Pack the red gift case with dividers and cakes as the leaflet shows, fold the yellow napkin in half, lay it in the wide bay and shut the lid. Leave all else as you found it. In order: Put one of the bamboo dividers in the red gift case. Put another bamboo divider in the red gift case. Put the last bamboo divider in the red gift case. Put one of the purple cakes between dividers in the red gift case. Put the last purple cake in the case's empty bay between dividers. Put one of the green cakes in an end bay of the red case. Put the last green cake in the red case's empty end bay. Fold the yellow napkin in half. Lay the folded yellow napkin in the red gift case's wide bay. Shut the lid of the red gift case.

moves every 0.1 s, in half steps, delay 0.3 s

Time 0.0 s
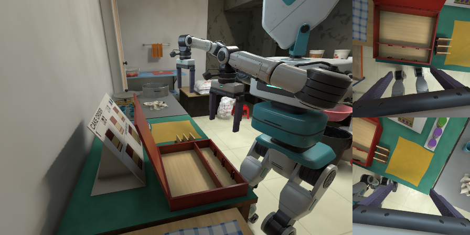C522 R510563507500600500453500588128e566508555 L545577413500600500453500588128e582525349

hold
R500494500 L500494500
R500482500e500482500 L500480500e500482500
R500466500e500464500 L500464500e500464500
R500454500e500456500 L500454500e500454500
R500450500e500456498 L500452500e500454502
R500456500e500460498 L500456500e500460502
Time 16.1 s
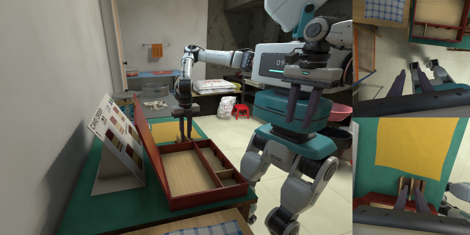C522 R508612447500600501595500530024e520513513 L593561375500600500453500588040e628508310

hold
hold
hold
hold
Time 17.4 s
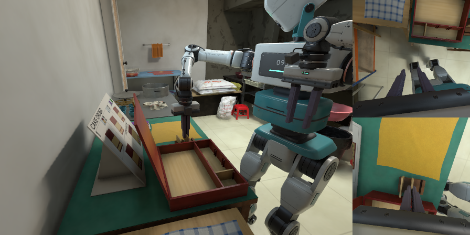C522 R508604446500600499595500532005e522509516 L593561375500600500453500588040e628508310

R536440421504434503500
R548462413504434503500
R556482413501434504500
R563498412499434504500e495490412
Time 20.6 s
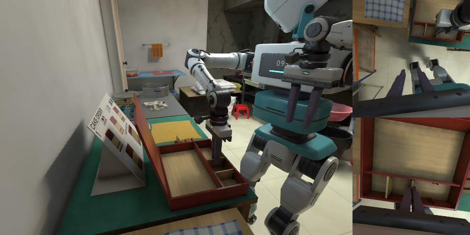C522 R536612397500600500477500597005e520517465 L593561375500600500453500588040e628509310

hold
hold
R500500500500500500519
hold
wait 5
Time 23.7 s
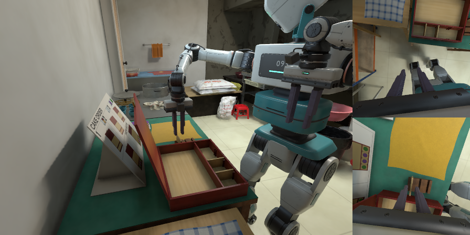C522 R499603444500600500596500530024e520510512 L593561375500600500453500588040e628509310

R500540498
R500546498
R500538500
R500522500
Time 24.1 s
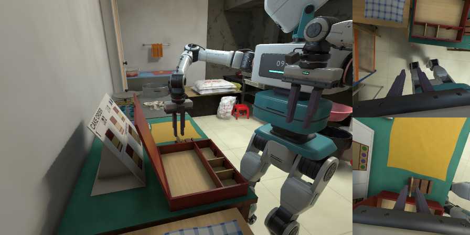C522 R499607444500600500595500530024e520512511 L593561375500600500453500588040e628509310

hold
R500500500
R500500500500500500476
R500500500
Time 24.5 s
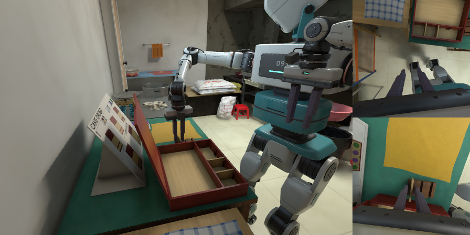C522 R499613444500600500595500530024e519515510 L593561375500600500453500588040e628509310

hold
hold
hold
hold
hold
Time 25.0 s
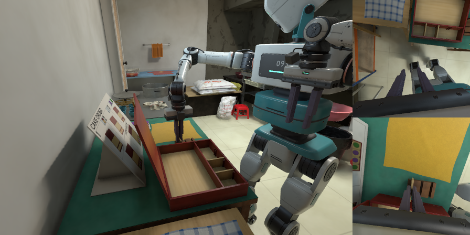C522 R499613444500600500595500530005e519515510 L593561375500600500453500588040e628509310

hold
R500472500e503482505
R500442500500496500500e506470509
R502424498500486500500e508464510
R505420495502474500500e508468510
R517422485502458502500e506470499
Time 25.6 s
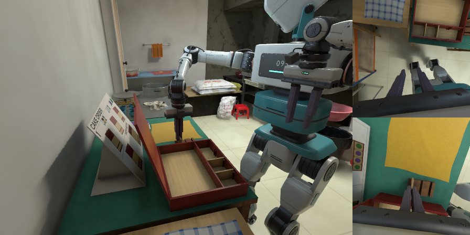C522 R499606444500600500595500531005e520511511 L593561375500600500453500588040e628509310

R531428473504442503500e504468489
R547444462504436503500e500472476
R561460454502434502500e498478467
R568478451501434504500e497482463
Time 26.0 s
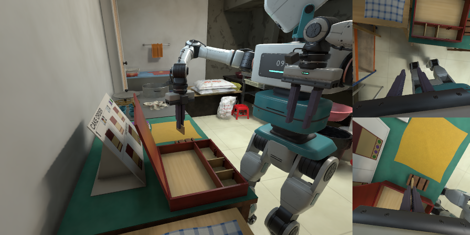C522 R504587439497600501577502564005e521504511 L593561375500600500453500588040e628509310

R570490450501436504500e494488452
R568508447502436502500e493492446
R562524446502436502500e491506439
R550542448502436502500e491516439
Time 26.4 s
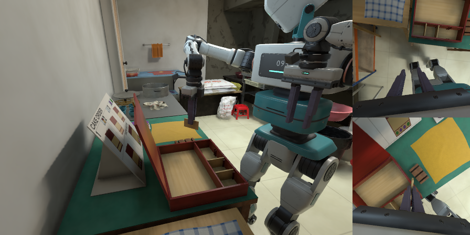C522 R517583429494600501541502591005e521500502 L593561375500600500453500588040e628509310

R541554454502440502500
R526554470502452502500
R513544484500464502500
R505526493498482500500
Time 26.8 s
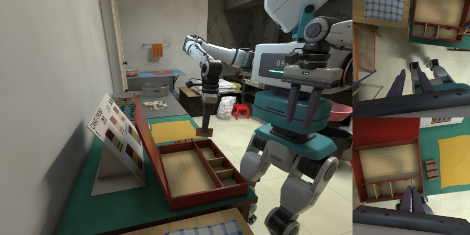C522 R529592418492600500494500600005e519502489 L593561375500600500453500588040e628509310

hold
R500500500500500500500
hold
hold
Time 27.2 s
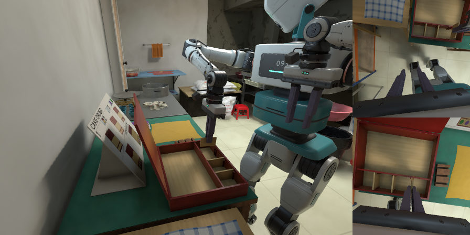C522 R531598416492600498477500597005e518506486 L593561375500600500453500588040e628509310

R500508500
R502518500
R506520501
R508518501
R506516501
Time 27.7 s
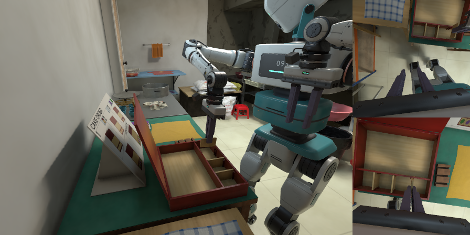C522 R531600416492600498477500597005e518507485 L593561375500600500453500588040e628509310

R502518500500500498500
R500526502501500492500
R498532500502500486500
R498534500504500489500e497520493
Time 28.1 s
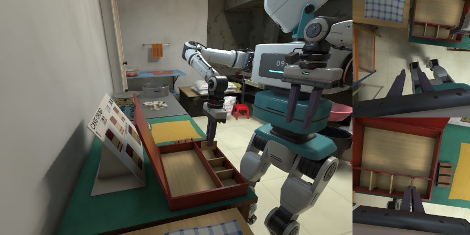C522 R532604416491600498477500597005e517509484 L593561375500600500453500588040e628509310

R498530500501500492500e500512490
R498520500e498512498
R500512500
R500506500
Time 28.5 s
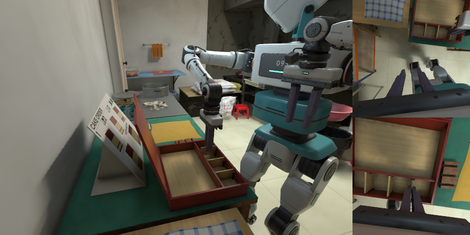C522 R531611416500600500477500597005e517513483 L593561375500600500453500588040e628509310

hold
R500502500
hold
R500502500500500500519
hold
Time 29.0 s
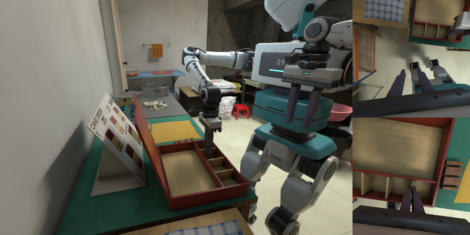C522 R531612416500600500477500597005e516515483 L593561375500600500453500588040e628508310

hold
hold
hold
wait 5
R500468500 L503478494
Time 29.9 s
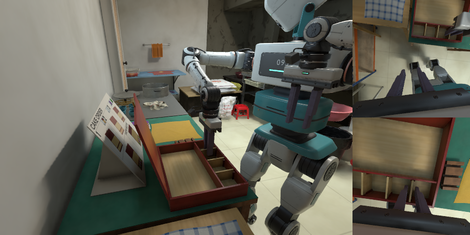C522 R531613416500600500477500597024e516515483 L593561375500600500453500588040e628508310

R500436502500498500533 L509458483
R495418517500492500500 L524464460
R489418539502482500500 L536482437
R479442573502476500500e511468585 L538504434
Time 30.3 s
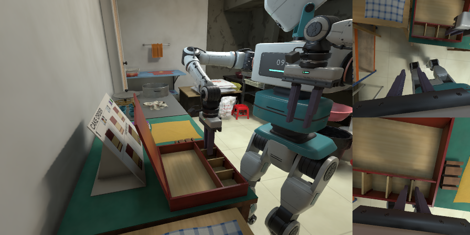C522 R531608416500600500477500597024e517511485 L593557374500600500453500588040e630507310

R471472605500472500500e518486617 L533522441
R466494622500472500500e526508629 L519532463
R464504624502472500500e534520626 L509532483
R464510624502470500500e547526624 L503522494
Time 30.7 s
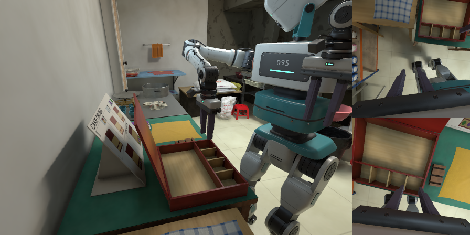C522 R528593428500600500463500593057e519505504 L600555361499600501453499588040e649513306

R466514624502470498500
R467522616502472500500
R469530604502474500500
R478538575504480501500
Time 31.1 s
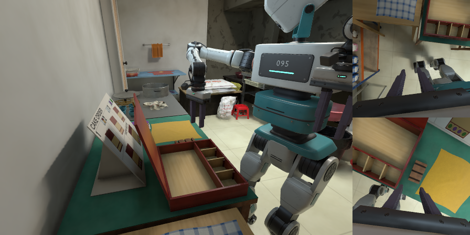C522 R520594455500600499443501582057e530511532 L602561357500600500453500588040e653515306

R488540545504486501500
R494524519502492500500 L500500498
R497508506
hold
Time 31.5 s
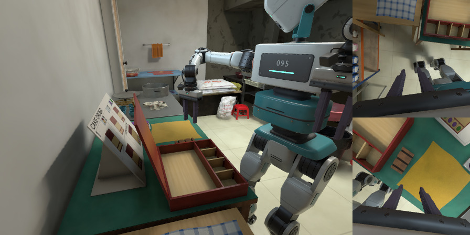C522 R515601475500600500429500571057e540518545 L602561357500600500453500588040e652515306

hold
B499500499
B493500491
B480500475
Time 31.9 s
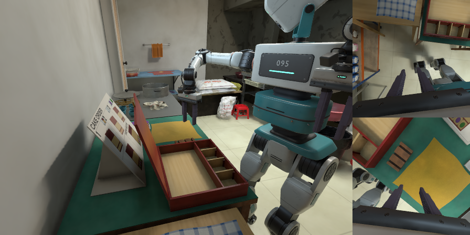C522 R515603477500600500428500569057e540518545 L602561357500600500453500588040e653515306

R502498502 B467501459
L503498505 B456502446
R502498502 B450503438
L500500500 B449503436
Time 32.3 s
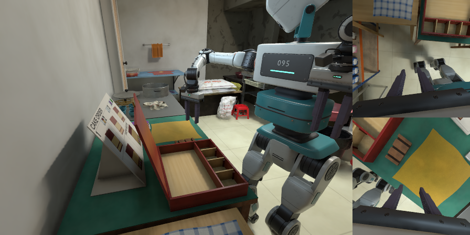C522 R528603492500600500435500576057e555518555 L604561365500600500461500592040e650515308

B452503439
B458502447
B468502459
B481501476
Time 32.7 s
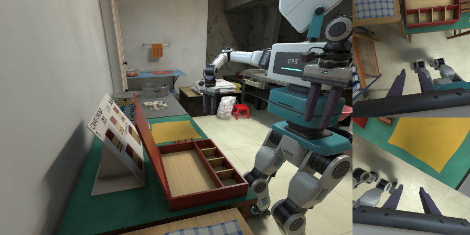C522 R556602517500600500448500586057e599518577 L609561379500600500477500597040e644515316

B495500491
R496502497 L498502498 B508500496
R496502497 B521500491
B532499483
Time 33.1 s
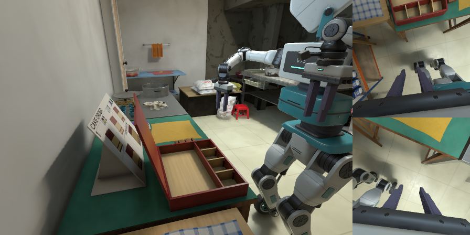C522 R572602528499600500456500590057e619519584 L613560386500600500486500599040e642515320

B541499477
R500502502 L496500501 B549499473
B556499470
B561498467
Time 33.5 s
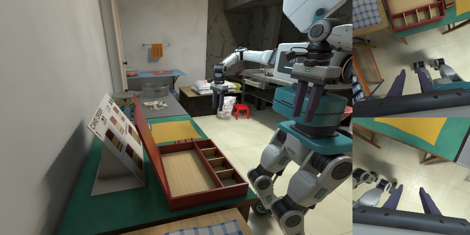C522 R562602530500600500460500592057e612518584 L597561387500600500490500600040e623515320

B563498465
B563498466
B560498467
B555498470
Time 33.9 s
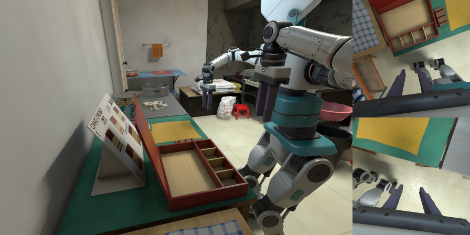C522 R541603540500600500471500596057e599518587 L559561393500600500502500600040e583515322

B548498473
B540499478
B530500484
R500498498 B519500490
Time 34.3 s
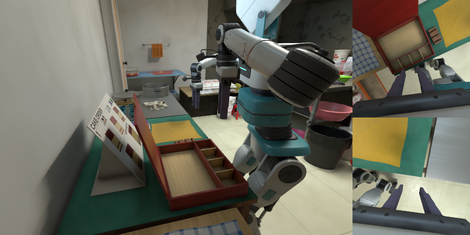C522 R527603548500600500479500598057e587518591 L533561400500600500510500600040e546515329

hold
B500500505
B499500515
B500500525
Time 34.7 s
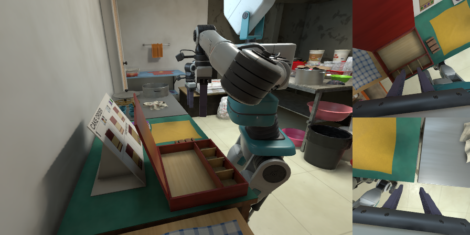C522 R521603551500600500482500598057e582518592 L522561404500600500513500599040e533515332

B500500535
R498500500 L502500498 B500500545
B501500553
B501500560
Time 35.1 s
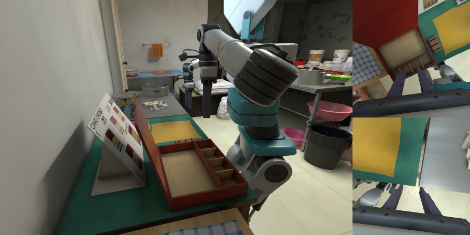C522 R515603546500600500475500597057e572518591 L526561398500600500506500600040e542515328

B500500566
R500500498 B500500571
B500500574
B500500576
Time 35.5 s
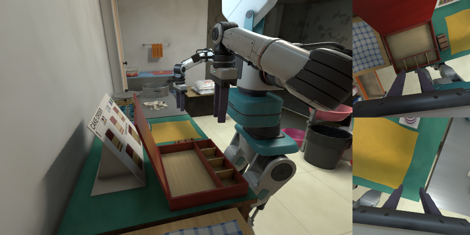C522 R499603529500600500458500591057e547518584 L538561386500600500488500599040e566515320

B500500577
B500500577
B500500574
B500500571
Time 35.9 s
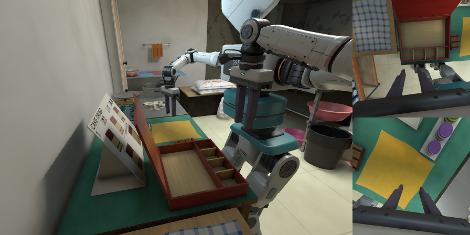C522 R484602503500600500438500578057e518518568 L555561374500600500465500594040e599515316

B500500566
B500500560
B500500552
B500500544
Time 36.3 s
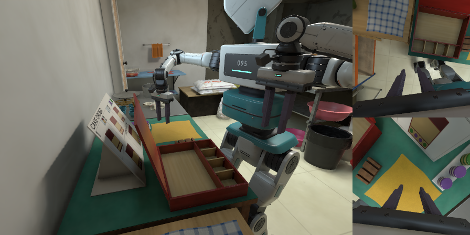C522 R476602477500600500422500562057e495518548 L574561367500600500445500583040e629515320

R500500502 B500500535
B500500526
L498500500 B500500516
R500500502
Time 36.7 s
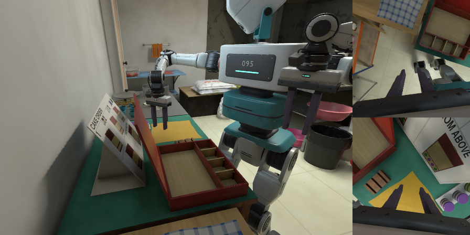C522 R474602460500600500414500551057e483518533 L587561364500600500434500575040e648515326

hold
hold
hold
R500496500
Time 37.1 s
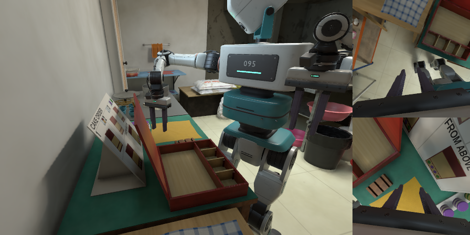C522 R474602457500600500412500548057e481518530 L589561364500600500432500573040e651515327

R497474506
R489452516
R471454546
R454468573
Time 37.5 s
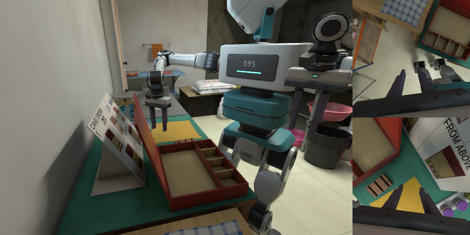C522 R474600457500600500413500548057e481518531 L589561364500600500432500573040e651515327

R443488589
R440502597
R440510599
R440514595
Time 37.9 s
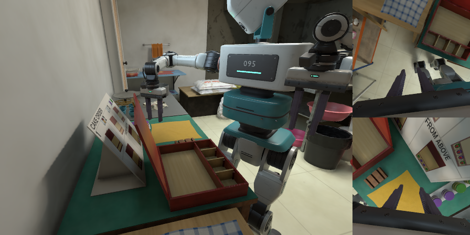C522 R465593472500600499412500548057e490523543 L589561364500600500432500573040e651515327

R444522587e532522524
R452530575e523520516
R466536551
R481536529
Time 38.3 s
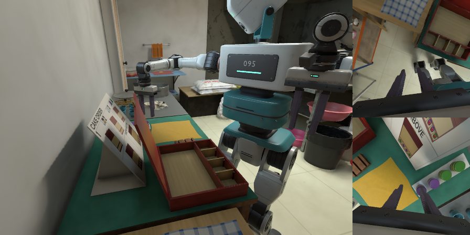C522 R452596493500600499413501548057e500528551 L589561364500600500432500573040e651515327

R494524511
hold
R500500500
hold
